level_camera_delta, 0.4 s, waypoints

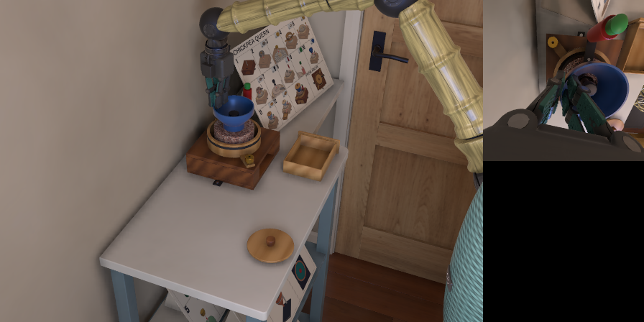R -65 961 1568, 1 100 0, 81 -1 -58, 8. Camera 1158, 0 60 80, 100 0 0

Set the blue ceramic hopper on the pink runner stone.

R500502500500500500515
